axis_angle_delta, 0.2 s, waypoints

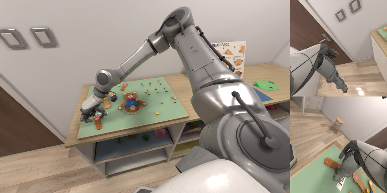R 532 -32 45, 0 0 -100, 13 99 0, 21, tips 15 24 122, 17 77 123, 6 47 80, -11 43 71. L 565 369 334, 0 0 -100, -100 0 0, 104, tips 9 10 133, 25 -112 135, 6 -113 135, -11 -113 131. Base. Head -35 42. Camera 124 -47 499, 61 -43 -67, -57 -82 0

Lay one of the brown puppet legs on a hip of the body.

right position: 0.0 0.0 -1.4; rotation: 0.19 -0.86 -0.47 0.1; gripper: 1.9; thumb: 0.0 0.1 0.0; index: 0.0 -0.1 0.0; middle: 0.1 0.0 -0.1; ring: 0.0 0.1 0.0
left position: 0.0 0.0 0.0; rotation: 0.71 -0.66 0.23 0.1
base: 0.0 0.0 0.0
